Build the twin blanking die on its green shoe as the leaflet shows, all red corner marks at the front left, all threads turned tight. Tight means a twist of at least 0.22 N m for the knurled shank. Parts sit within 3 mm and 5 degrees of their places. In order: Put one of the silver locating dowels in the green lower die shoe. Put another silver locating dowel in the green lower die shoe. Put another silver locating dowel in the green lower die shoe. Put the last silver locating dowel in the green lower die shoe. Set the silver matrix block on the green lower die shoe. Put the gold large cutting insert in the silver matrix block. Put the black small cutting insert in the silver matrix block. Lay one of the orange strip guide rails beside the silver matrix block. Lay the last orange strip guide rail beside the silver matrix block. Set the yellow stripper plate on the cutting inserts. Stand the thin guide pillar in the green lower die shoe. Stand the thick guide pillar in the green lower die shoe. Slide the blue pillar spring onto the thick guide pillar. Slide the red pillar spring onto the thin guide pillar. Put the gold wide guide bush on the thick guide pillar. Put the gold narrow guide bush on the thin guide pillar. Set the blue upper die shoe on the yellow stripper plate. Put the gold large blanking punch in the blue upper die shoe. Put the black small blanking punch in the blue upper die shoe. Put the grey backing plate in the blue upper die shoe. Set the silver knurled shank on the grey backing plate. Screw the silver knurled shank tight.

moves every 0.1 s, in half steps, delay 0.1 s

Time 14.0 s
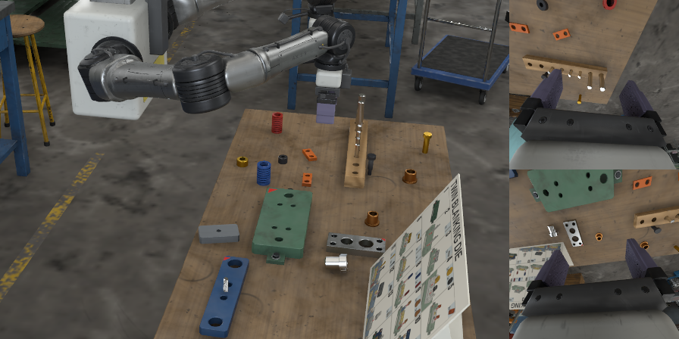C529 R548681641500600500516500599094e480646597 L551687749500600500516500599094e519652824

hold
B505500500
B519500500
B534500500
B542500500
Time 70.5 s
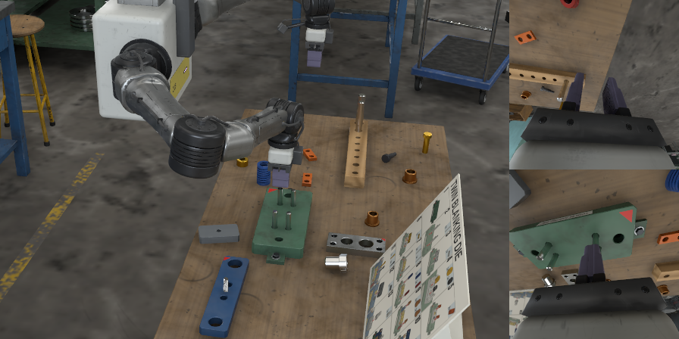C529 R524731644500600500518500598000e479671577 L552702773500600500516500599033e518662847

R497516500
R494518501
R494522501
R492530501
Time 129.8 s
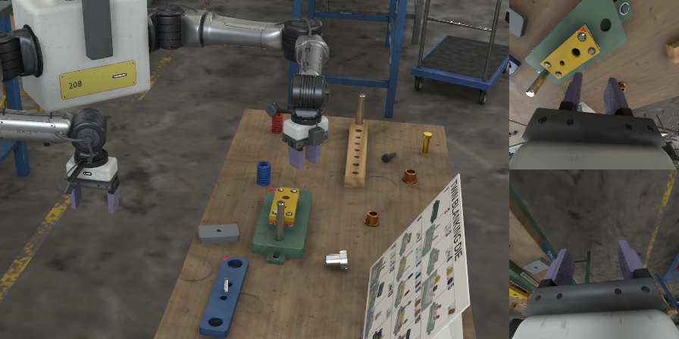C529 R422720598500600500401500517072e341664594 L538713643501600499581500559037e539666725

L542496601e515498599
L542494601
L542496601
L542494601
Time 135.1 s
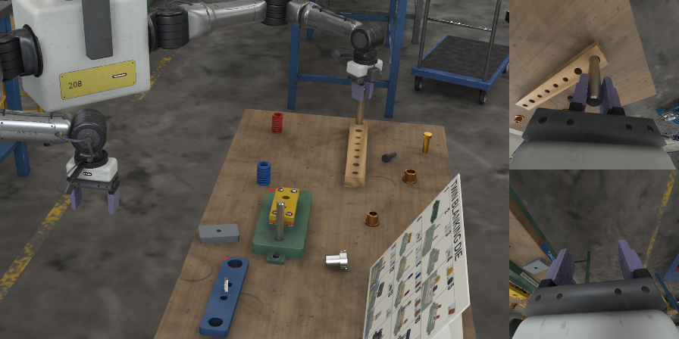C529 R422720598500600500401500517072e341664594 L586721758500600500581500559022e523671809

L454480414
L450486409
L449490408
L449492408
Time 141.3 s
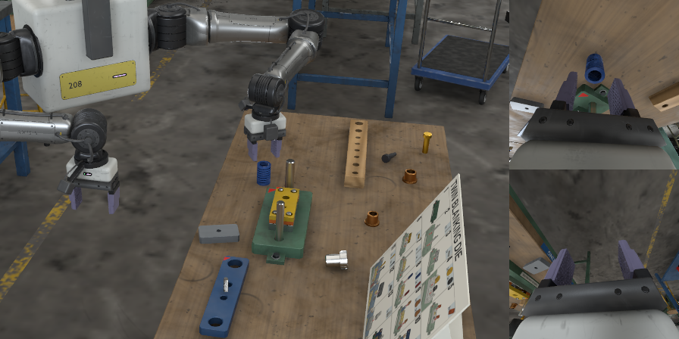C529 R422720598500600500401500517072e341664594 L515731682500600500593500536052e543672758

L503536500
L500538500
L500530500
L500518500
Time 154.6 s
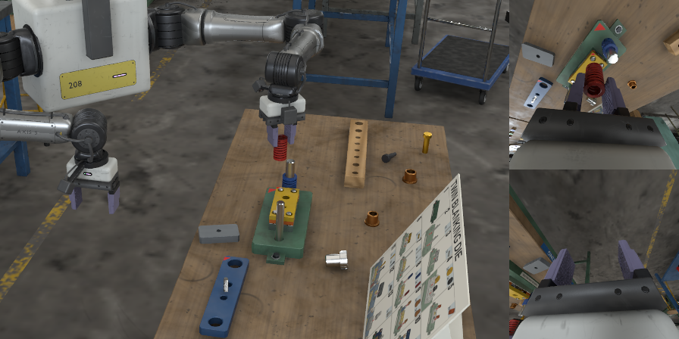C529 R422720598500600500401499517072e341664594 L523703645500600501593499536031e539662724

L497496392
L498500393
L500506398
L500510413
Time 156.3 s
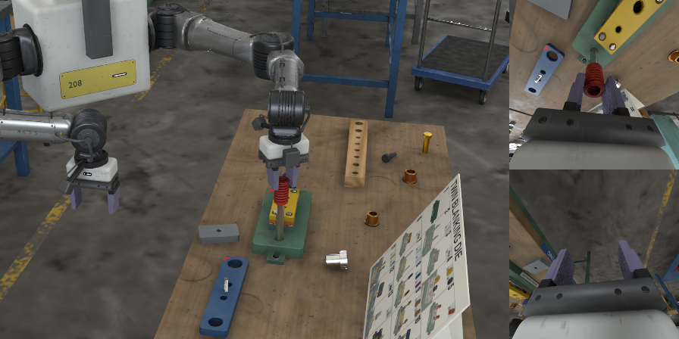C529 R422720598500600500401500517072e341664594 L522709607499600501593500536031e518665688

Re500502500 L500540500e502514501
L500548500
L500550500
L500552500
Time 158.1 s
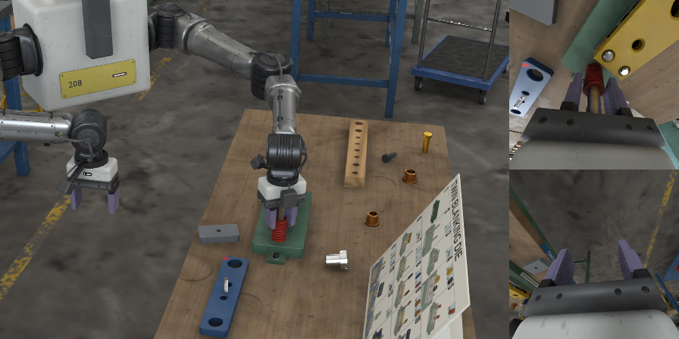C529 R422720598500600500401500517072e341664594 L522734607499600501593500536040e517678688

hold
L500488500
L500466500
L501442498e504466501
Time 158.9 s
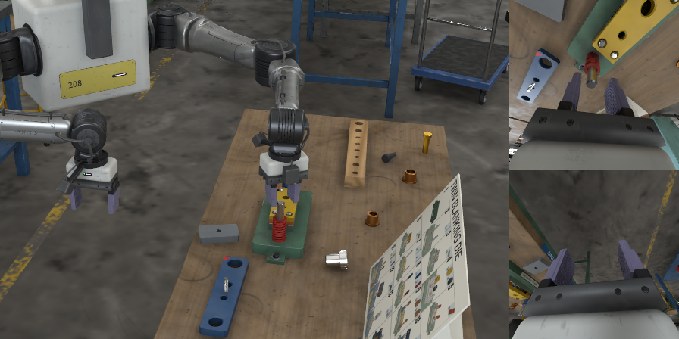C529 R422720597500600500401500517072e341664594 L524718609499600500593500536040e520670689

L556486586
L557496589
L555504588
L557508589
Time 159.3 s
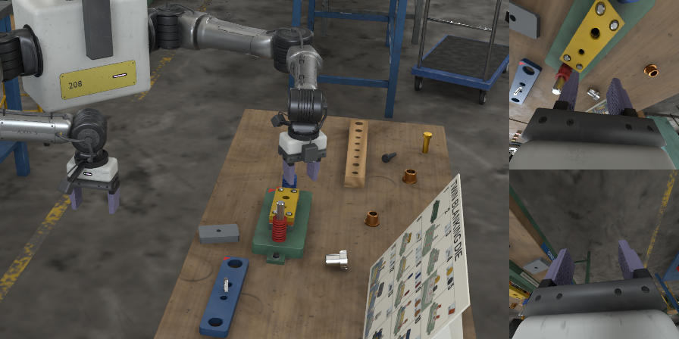C529 R422720598500600500401500517072e341664594 L535715627500600500593500536047e531667706

L558510590500500500500e536500586
L557510589e530498591
L557514589e525502587
L555516588e520508580
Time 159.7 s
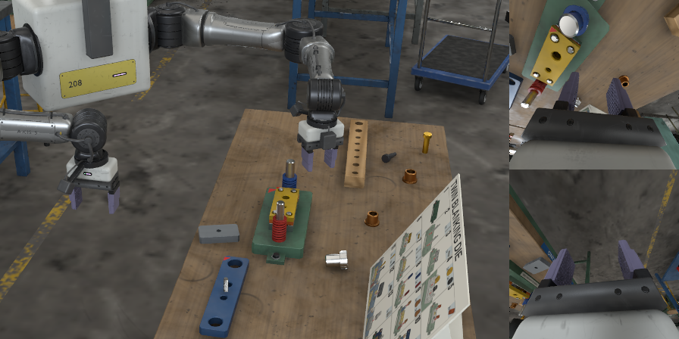C529 R422720598500600500401500517072e341664594 L547717645500600500593500536047e539668725

L557514589e516508582
L557516589e512508581
L557518589e508506576
L555520588e504504575
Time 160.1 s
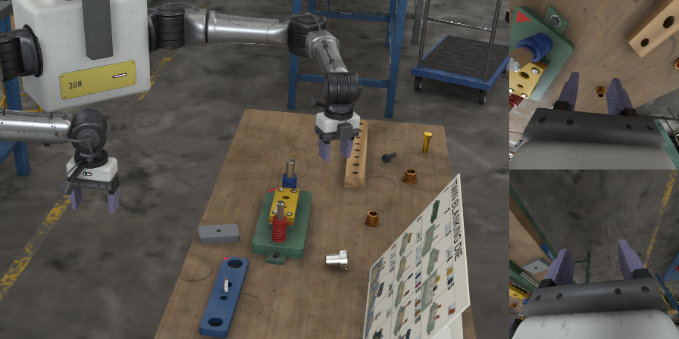C529 R422720598500600500401500517072e341664594 L559720664500600500593500536047e542670742

L555524588
L550524578
L541522567
L531518548
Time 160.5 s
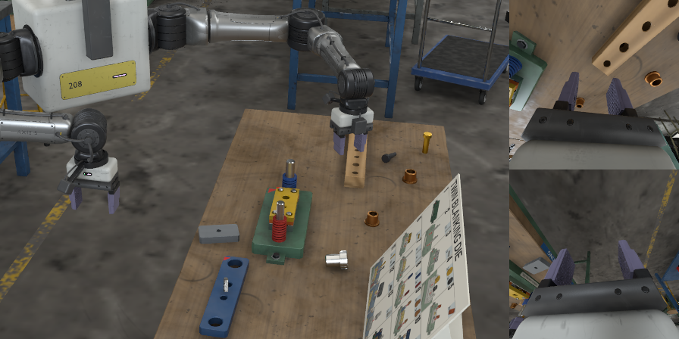C529 R422720598500600501401500517072e341664594 L570725682499600500593500536047e543671757

L520516529
L510510513
hold
hold
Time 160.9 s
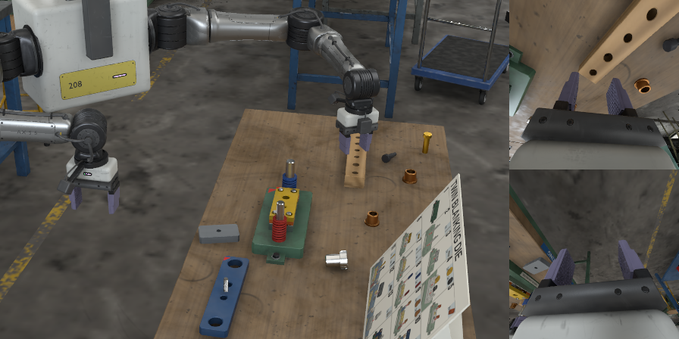C529 R422720598500600500401500517072e341664594 L573728687499600500593500536047e542672762

hold
B503503500
B510512500
B521524499
B531534499
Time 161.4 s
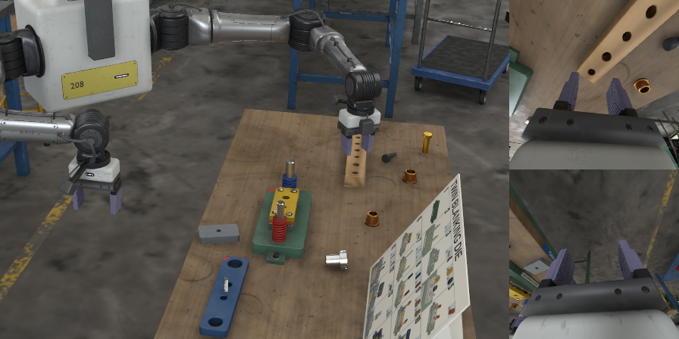C529 R423720598499600500401499517072e343664593 L574728687499600500593501536047e545672762

B537540499
B538542499
L497502500 B534538499
B526529499
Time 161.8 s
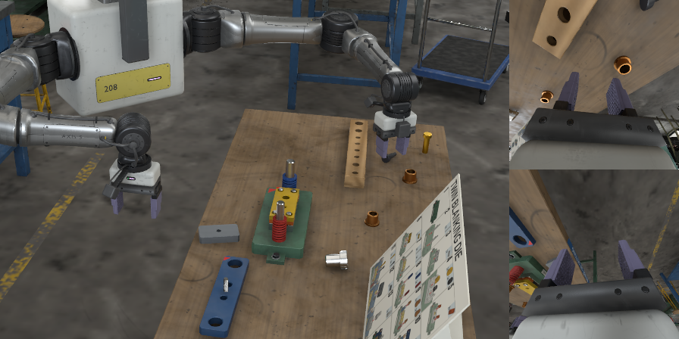C529 R445720594500600500402500517072e364664590 L596728683500600500593500536047e565672758

B515517499
hold
hold
hold
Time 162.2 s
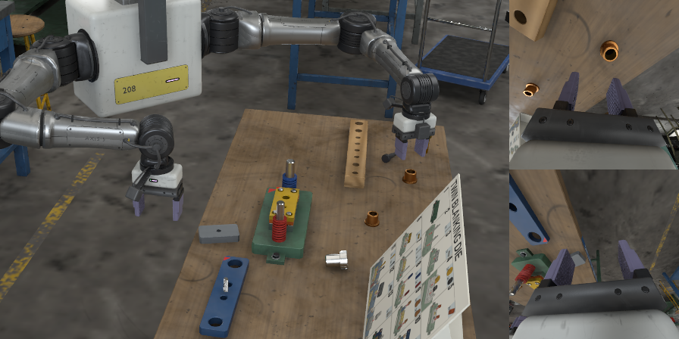C529 R456720592500600500402500518072e375664589 L608728681500600500593500536047e577672756

hold
hold
hold
hold
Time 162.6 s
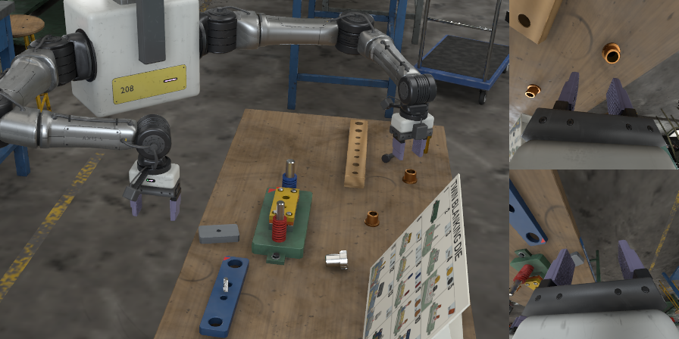C529 R455720592500600500402500518072e374664589 L607728681500600500593500536047e576672756

hold
hold
R514504488 L508512509
R530510475 L515524520
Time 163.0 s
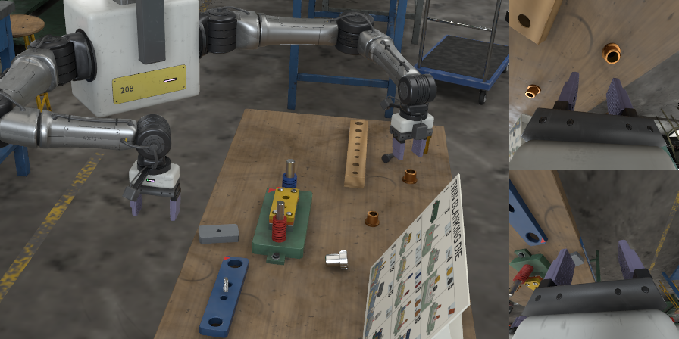C529 R455720592500600500402500518072e374664589 L607728681500600500593500535047e576672756

R553518460 L523536529
R568522447 L525540530
R578524437 L522536528
R581526434e589512504 L517526521498498499500
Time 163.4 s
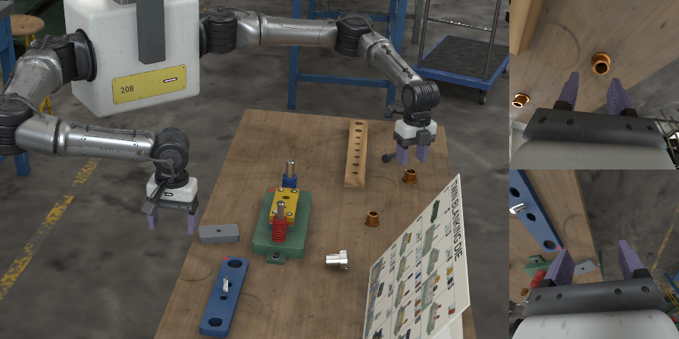C529 R467724583499600501402499518072e384667588 L611736687499600500593500536047e576674758

R584526434498500499500 L508514512
R582526433
R577524439
R568522444
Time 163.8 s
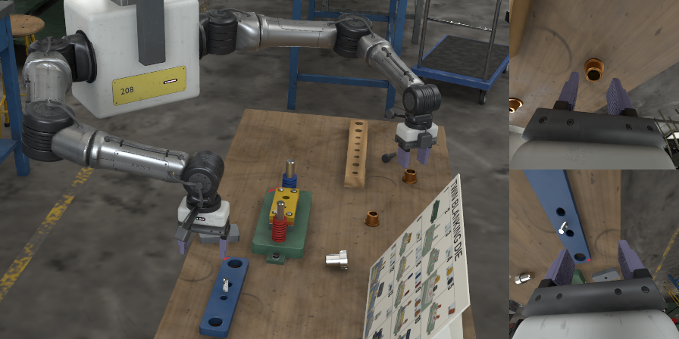C529 R484730569500600501402499518072e404671590 L613738689500600500593500536047e576676760

R550516460
R531510474
R516506487
hold
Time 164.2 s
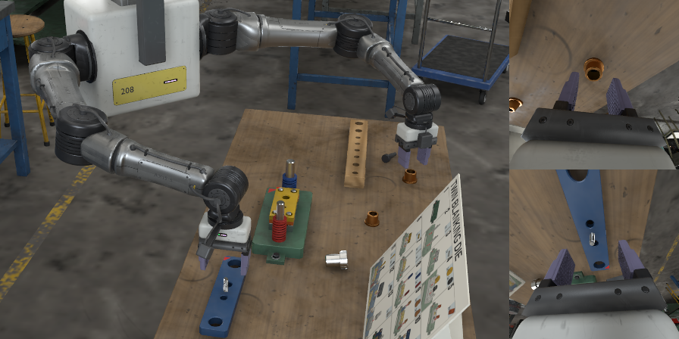C529 R493733562500600501402500518072e419675594 L613738689500600500593500536047e576676760

hold
hold
L500516500500502500500
L500532500
L499542502e502506488
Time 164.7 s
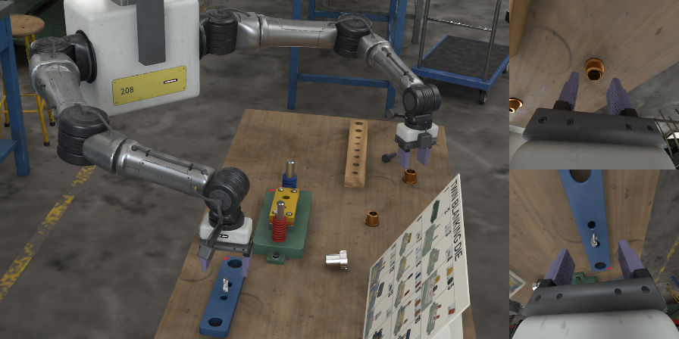C529 R494733562500600500402500518072e420675595 L613739689500600500593500536047e576676760

L500542500501500498500
R500500500 L502534501
L500522500
L500508500
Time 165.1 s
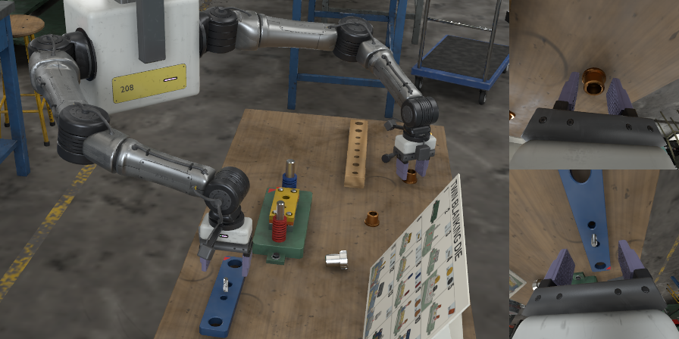C529 R493733562500600500402500518072e420675595 L613747689500600500593499536047e576678758

L500502500
hold
L500500500500500500460
L500500500500500500460
L500500500500500500460
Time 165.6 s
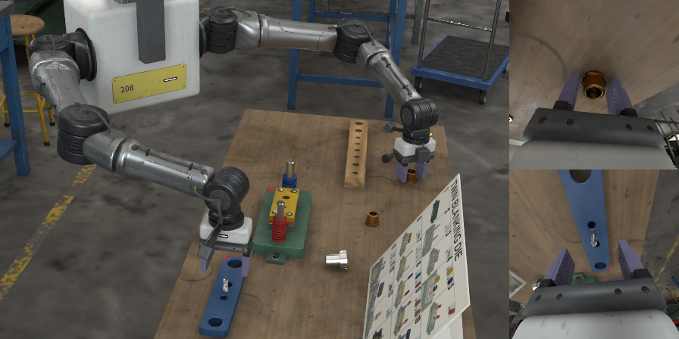C529 R493733562500600500402500518072e420675595 L613749689501600500593499536047e576678758

hold
L500500500500500500462
hold
hold
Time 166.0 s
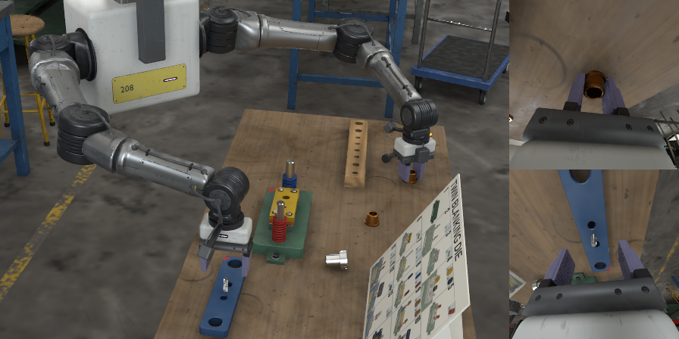C529 R493733562500600500402500518072e420675595 L613749689501600500593499536030e576678758

hold
L500494500
L500482500
L487466494
L461454484
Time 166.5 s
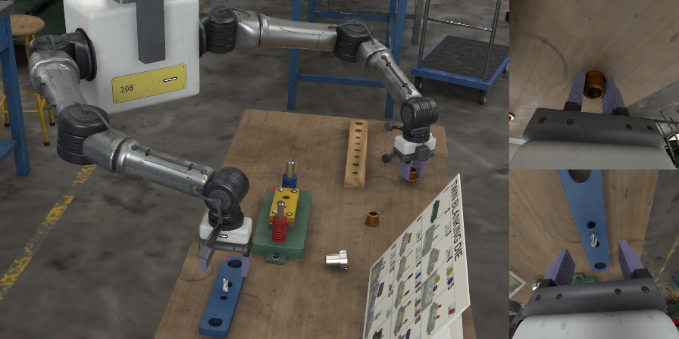C529 R493733562500600500402500518072e420675595 L613746689501600500593499536030e576678758

L436448474
L421448467
L414450464
L411454464
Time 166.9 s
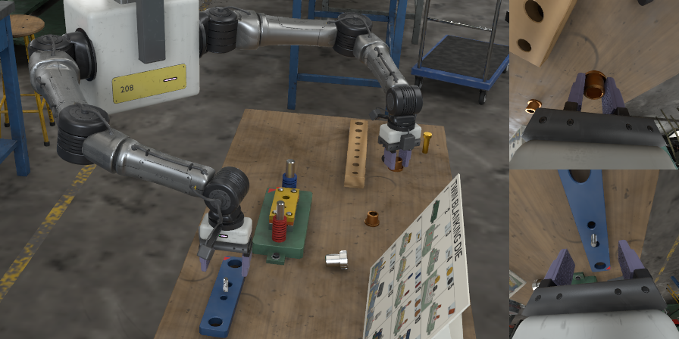C529 R493733562500600500402500518072e420675595 L599736684501600500593499536030e576675760

L408456462e504484483
L408458462e504484473
L408458462e504486473
L408458462500500503500e504486463
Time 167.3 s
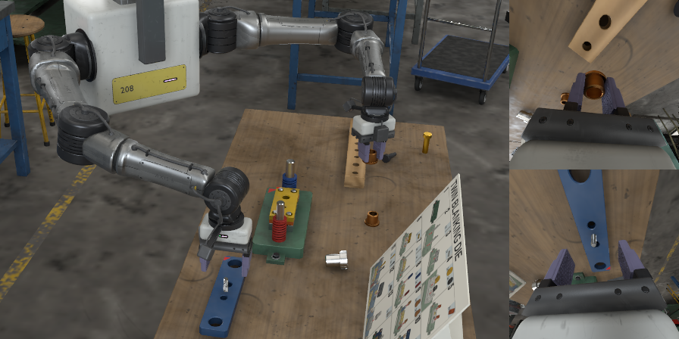C529 R493733562500600500402500518072e420675595 L580727676501600500593499536030e576672758

L406460461
L406462461
L405464462
L405466462
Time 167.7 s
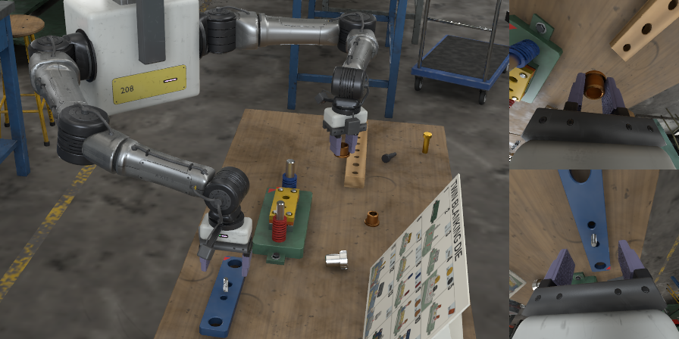C529 R493733562500600500402500518072e420675595 L560719668500600501593500536030e577670749

L403470461
L403472461e493486425
L412480463e491486428
L425490468e490488438
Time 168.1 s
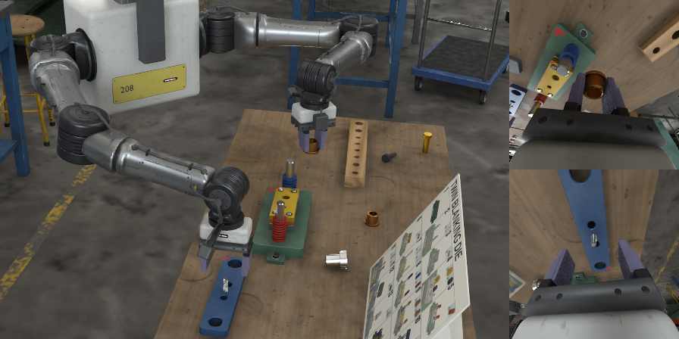C529 R493733562500600500402500518072e420675595 L540712660500600500593500536030e576668735

L443502478
L466508488
L487512494
L496506499
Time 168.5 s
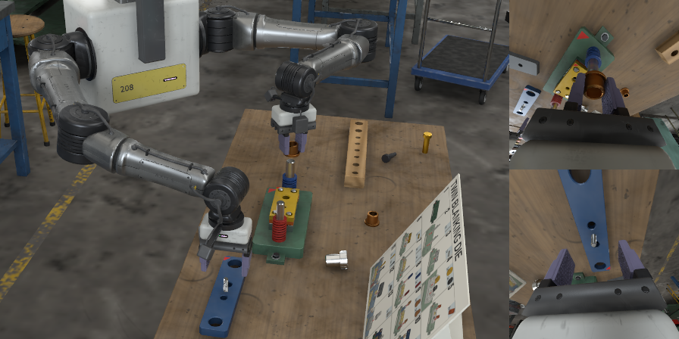C529 R493733562500600500402500518072e420674595 L530713655500600501593500536030e574666724

hold
hold
hold
L501512498
L504522498498500499500
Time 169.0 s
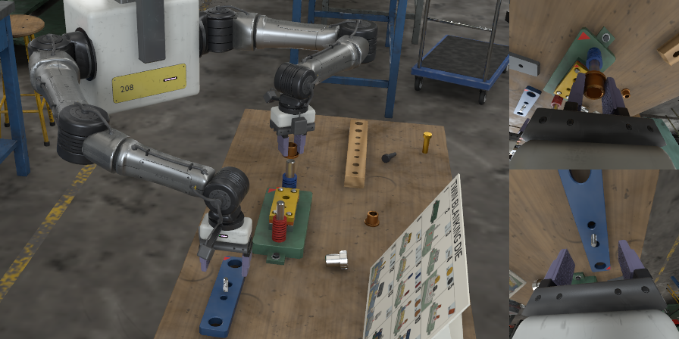C529 R493733562500600500402500518072e420674595 L530714655500600500593500536030e574667724

L501524498
L500518500
L500522500
L500528500
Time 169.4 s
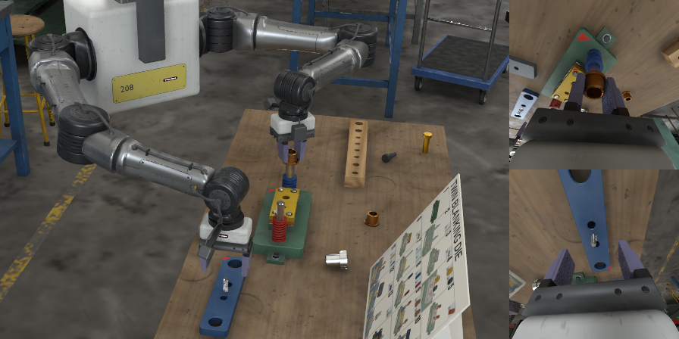C529 R493733562500600500402500518072e420674595 L530718655500600500593500536030e574669724

L500534500
L500536500
L500530500
L500522500
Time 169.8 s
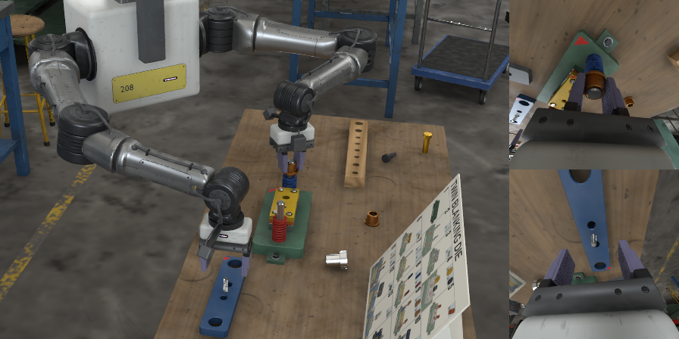C529 R493733562500600500402500518072e420674595 L530726655500600500593500536030e574673724

hold
hold
L500500500
hold
L500502500500500500510
L500502500500500500509
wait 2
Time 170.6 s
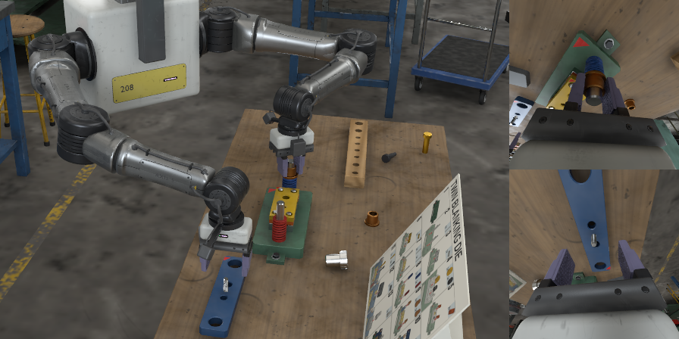C529 R493733562500600500402500518072e420674595 L530728655500600500593500536030e574674723

hold
hold
L500496500
L500488500
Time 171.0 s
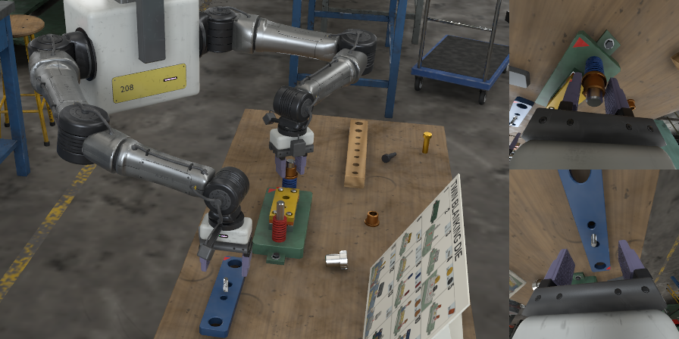C529 R493733562500600500402500518072e420674595 L530728655500600500593500536039e574674723

L500474500
L500460500
L507450498500500500504
Re500498500 L533450488e502470507
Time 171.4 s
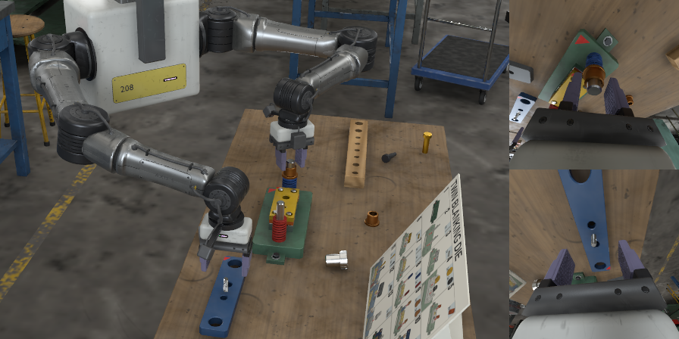C529 R493733562500600500402500518072e420674595 L530722655500600500593500536039e574672724

L560458476
L583478467
L591500463
L594516463
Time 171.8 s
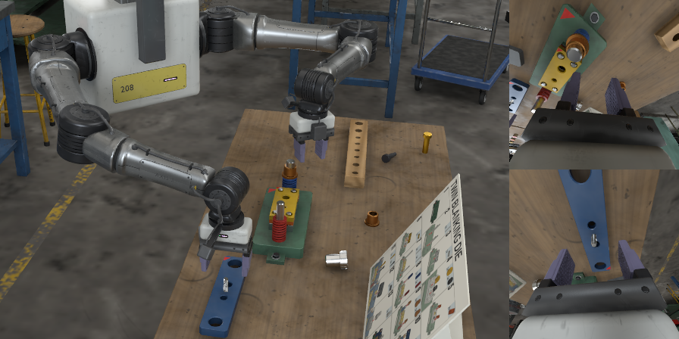C529 R493733562500600500402500518072e420674595 L543715650500600500593500536043e575668725

L594524463
L591534463
L588540463
L586550464e493516471
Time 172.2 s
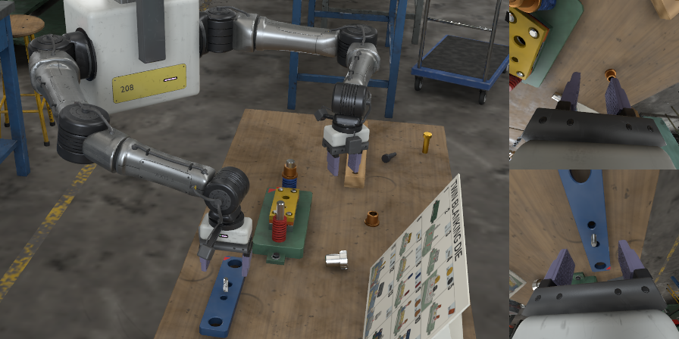C529 R493733562500600500402500518072e420674595 L563720642500600500593500536043e574670724

L579558469
L564562474
L545562482
L523552490
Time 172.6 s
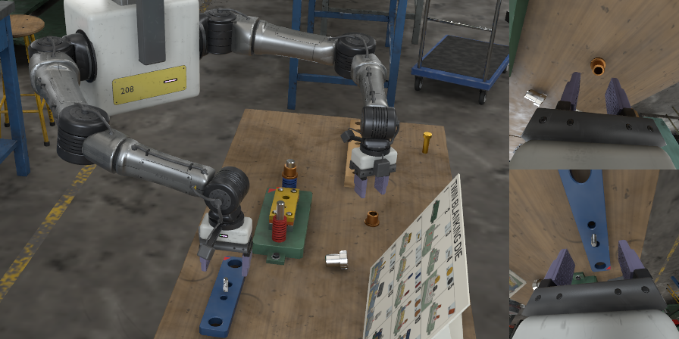C529 R493733562500600500402500518072e420675595 L578732636500600500593500536043e573675718

L508536496
L503518500
L501506498
hold
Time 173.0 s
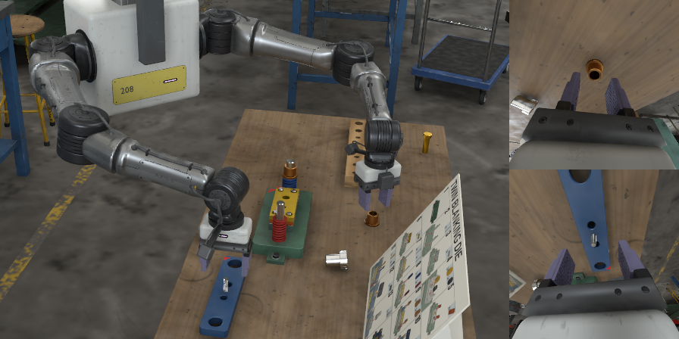C529 R493733562500600500402500518072e420675595 L580738636500600500593500536043e572679716

hold
L500516500
L500532503502498501500
L500544503
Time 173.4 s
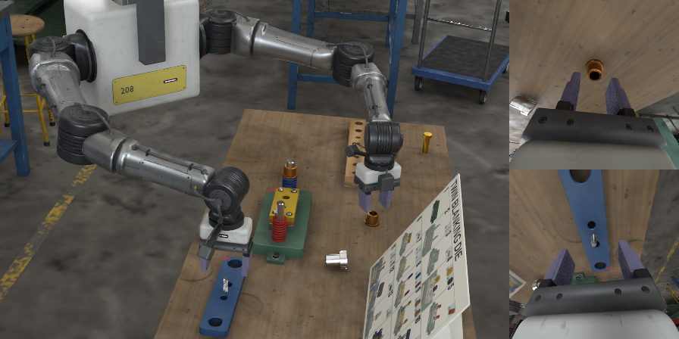C529 R493733562500600500402500518072e420675595 L580740635500600500593500536043e571679716

L500544500
L500534500
L500522500
hold
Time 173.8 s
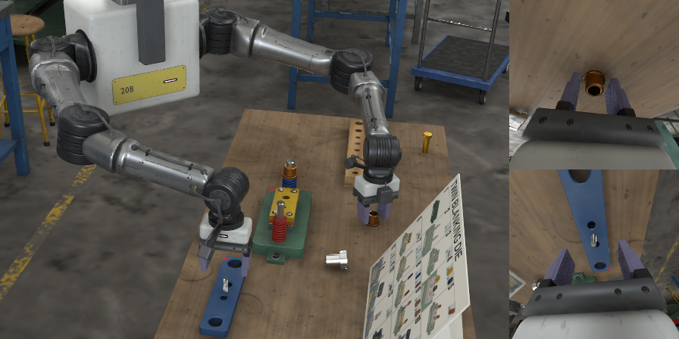C529 R493733562500600500402500518072e420675595 L580748636500600501593500536043e571684715

hold
hold
L500500500500500500460
L500500500500500500460
L500500500500500500460
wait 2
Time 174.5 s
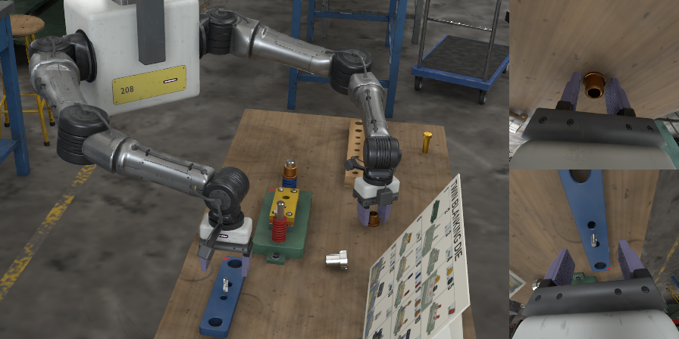C529 R493733562500600500402500518072e420675595 L580749636500600501593500536043e570684715

L500500500500500500465
hold
hold
L500494500e500492503
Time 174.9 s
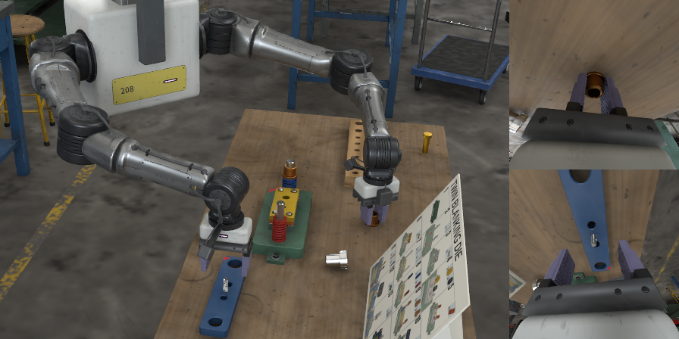C529 R493733562500600500402500518072e420675595 L580749636500600501593500536026e570684715

L500484500e502484504
L489466494
L470450483
L446438472
